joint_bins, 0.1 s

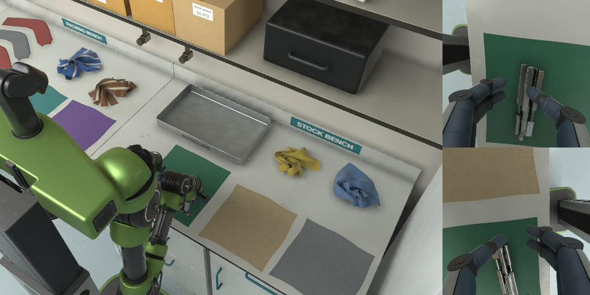R joints -14 -20 138 -10 -80 -165, 368 -170 74, -1 0 -100, -100 4 1, 30, tips 0 -24 146, 12 23 147, -12 23 146. L joints -40 -7 124 -24 -86 -145, 386 20 57, -2 1 -100, 100 0 -2, 30, tips 0 24 146, 12 -23 146, -12 -23 147. Torso joints 696. Base. Camera -282 -729 1437, 53 35 -77, 54 -84 -1

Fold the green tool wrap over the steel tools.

124 124 126 126 133 132 60 128 128 128 128 128 128 128 128 128 130 120 133 129 131 128 61 128 128 128 128 128 128 128 128 128 128 128 128 128
